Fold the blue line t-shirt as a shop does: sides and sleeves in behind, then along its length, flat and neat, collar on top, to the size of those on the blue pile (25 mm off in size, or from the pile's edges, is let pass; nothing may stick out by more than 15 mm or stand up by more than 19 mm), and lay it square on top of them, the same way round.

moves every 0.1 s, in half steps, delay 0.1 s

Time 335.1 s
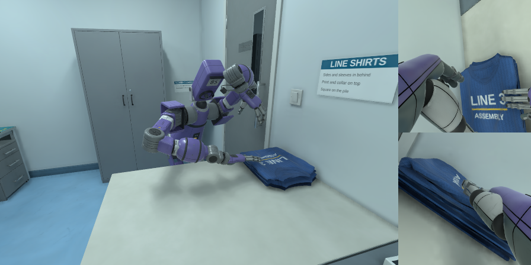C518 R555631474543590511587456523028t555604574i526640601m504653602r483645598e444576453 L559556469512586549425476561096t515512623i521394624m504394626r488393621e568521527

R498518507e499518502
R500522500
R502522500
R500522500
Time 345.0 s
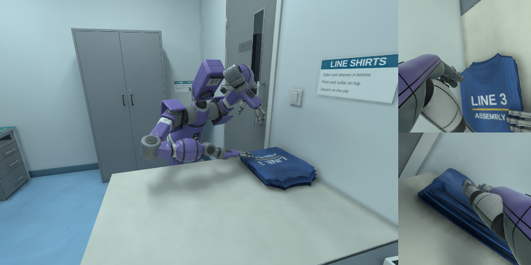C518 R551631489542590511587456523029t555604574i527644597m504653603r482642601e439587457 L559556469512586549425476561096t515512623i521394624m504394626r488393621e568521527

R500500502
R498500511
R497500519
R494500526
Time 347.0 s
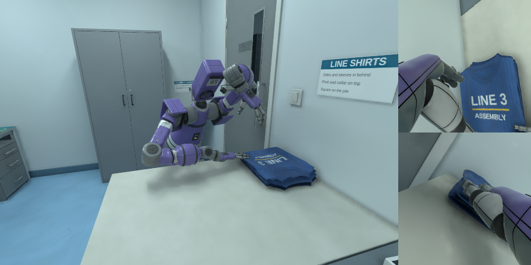C518 R548640501542590511586456525032t555604574i527645594m504655600r482646597e438599461 L559556469512586549425476561096t515512623i521394624m504394626r488393621e568521527

R487526497497500515500i500497504m500497504r500501497
R486528495498500517500i500495507m500495506r500499499
R485530496498502517500i500493509m501493509r501497501
R486530495498502517500m501491511r501497503
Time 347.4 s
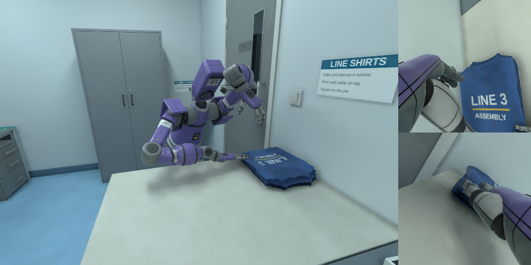C518 R546642500538592510588460526036t555604574i526650588m504660593r482652589e438598460 L559556469512586549424476561096t515512623i521394624m504394626r488393621e568521527

Ri501490512m501489514
Ri501488515m501487516r500495505
Ri501485518m501484518r500493508
Ri501483519m501483520r500492509
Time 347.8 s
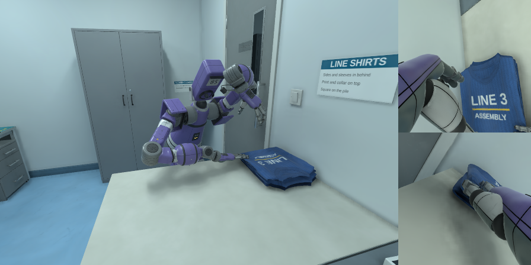C518 R546642500538592510588461526037t555604574i527650587m504661592r482651587e438597460 L559556469512586549425476561096t515512623i521394624m504394626r488393621e568521527

Ri501481520m501481521r500492511
Ri501480521m501479521r500491511
Ri501479521m501479521r500491512
Ri500479521m501478521r500491511
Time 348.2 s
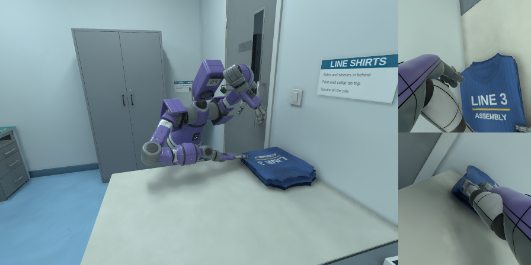C518 R546641500539592511588460526034t555604574i527648591m504658596r482649591e438597460 L559556469512586549425476561096t515512623i521394624m504394626r488393621e568521527

Ri500478521m502478521r500490512
Ri500477521m502477522r500489513
Rm502477522r501489513
Ri501477520m502476521r501488513
Ri501477520m502476521r501488513
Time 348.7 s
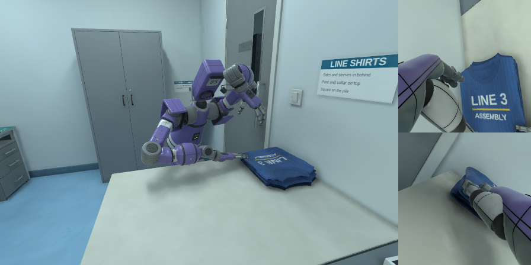C518 R547640500540591511587459526032t555604574i526645594m504655599r482647595e438597460 L559556469512586549425476561096t515512623i521394624m504394626r488393621e568521527

Ri501476520m502476521
R491534496497502515500
R498526499498502511500i500476520m502476520r501488512
R502518500501500506500
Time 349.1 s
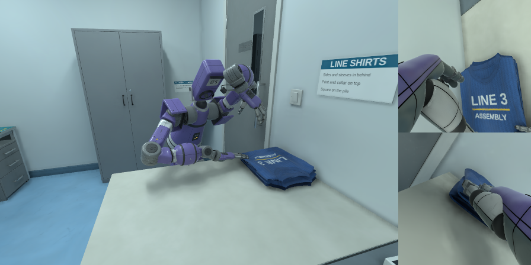C518 R547639501543590511586456525028t555604574i527642598m504652604r483643600e437598461 L559556469512586549425476561096t515512623i521394624m504394626r488393621e568521527

R504512501503500503500
R504506499501502506500i500482513m501483514r500494506
R500498500i500486511m501486511r500497503
R498488499i500490508m501490508r500499501
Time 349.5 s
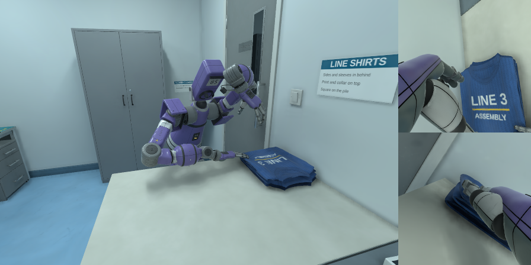C518 R549637501546588513584452524020t555604574i527634606m505643612r483637606e437599461 L559556469512586549425476561096t515512623i521394624m504394626r488393621e568521527

R498476499i500492506m500492506r500502497
R498470499i499495503m500495503r499505495
R498470499i499500500m499500500r499506494
R500478500i499507494m499508494r500506494
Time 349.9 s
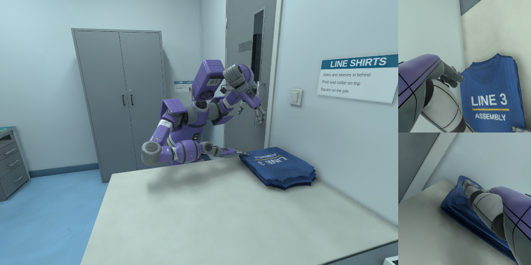C518 R548631501543590512586456524012t556604574i527626612m505636617r482641602e438595459 L559556469512586549425476561096t515512623i521394624m504394626r488393621e568521527

Ri500512490m499512490r500504495
Ri500511490m499511490
Ri500510490m500509491
Ri500506494m500507493
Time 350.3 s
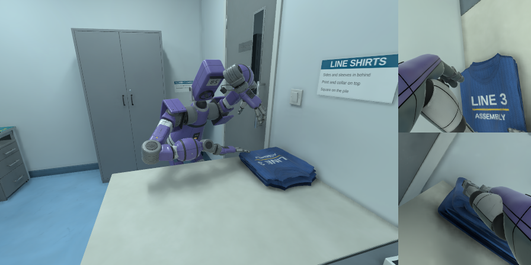C518 R548630501542590512587456524026t556604574i527639601m504649606r482645597e439595459 L559556469512586549425476561096t515512623i521394624m504394626r488393621e568521527

Ri500504496
R502500500m500502498
R519496503
R541490507e549500490
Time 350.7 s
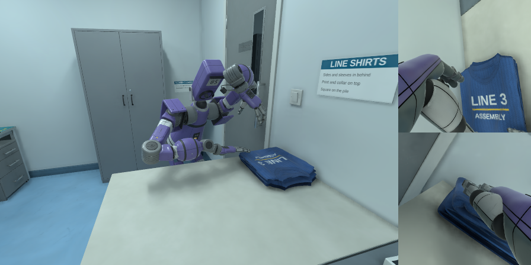C518 R550630501542590512587456524030t555604574i527643597m505654602r482645597e440595459 L559556469512586549425476561096t515512623i521394624m504394626r488393621e568521527

R560488510499500502500e571500487
R568490510499500504500e581504493
R575492513499500504500e586508498
R582494515499500502500e591506502
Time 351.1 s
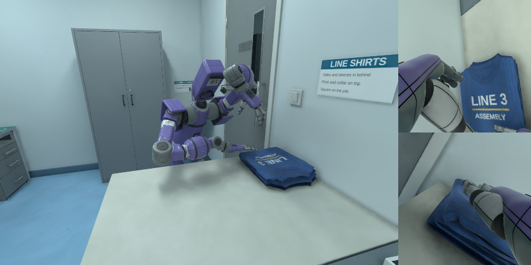C518 R564628503540591512588459525030t555604574i527643597m505654602r482645597e457595457 L559556469512586549424476561096t515512623i521394624m504394626r488393621e568521527

R584498515499500502500
R584500515
R579502514
R573506513498500500500
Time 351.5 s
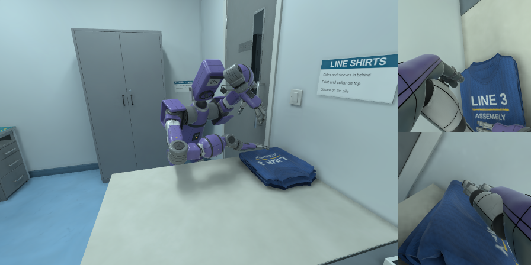C518 R581628507538592511588460525030t555604574i527643597m505654602r482645597e476596459 L559556469512586549425476561096t515512623i521394624m504394626r488393621e568521527

R563508511
R551508508
R530514505
R511520502
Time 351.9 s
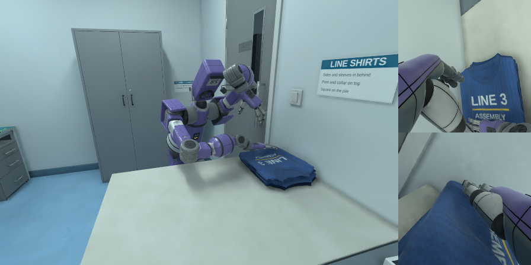C518 R592629508538592511588461526030t555604574i527643597m505654602r482645597e485596462 L559556469512586549425476561096t515512623i521394624m504394626r488393621e568521527

R500524498
R498526499
R500526500
R500524500
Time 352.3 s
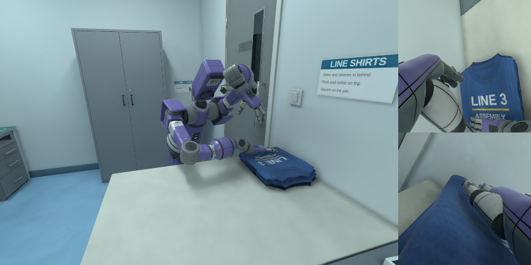C518 R592635508538592511588461525030t555604574i527643597m505654602r482645597e485600464 L559556469512586549425476561096t515512623i521394624m504394626r488393621e568521527

R500524500
R498524500500500502500e500504502
R496520499499500504500
R491518498498500509500m500498502
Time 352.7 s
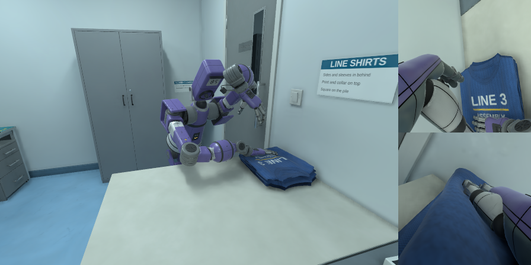C518 R592639508538592511588461525032t555604574i526645595m504656599r482646596e485601464 L559556469512586549425476561096t515512623i521394624m504394626r488393621e568521527

R489520497497500511500m500497504r500499502
R487524497497500513500i501497504m500495506
R486526495496500515500m500493508r501496505
R486528495496500517500i501494508m501491511r501494507
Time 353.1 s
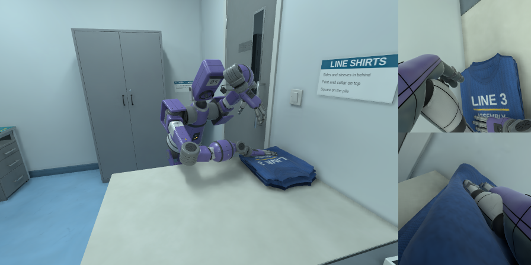C518 R590640508534593509590464526035t555604574i526648590m504660593r482650592e485600464 L559556469512586549424476561096t515512623i521394624m504394626r488393621e568521527

R487528497i501492510m501488513r501493509
R489528497i501490512m501486516r501491511
Ri501489513m501484518r501490513
Ri501488514m501485517r501489513
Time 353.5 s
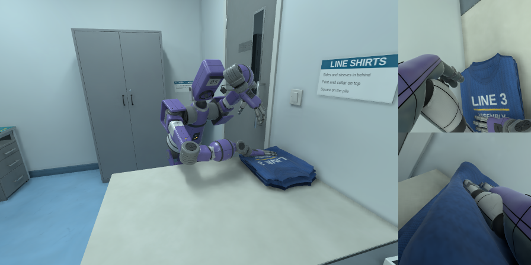C518 R590640508534594509590465526035t555604574i527648591m504659593r482649592e485599464 L559556469512586549424476561096t515512623i521394624m504394626r488393621e568521527

Ri501488514m501484518r501489513
Ri501487514m501482519r501490511
Ri501487514m501481520r501489512
Ri501486514m502480521r501488512
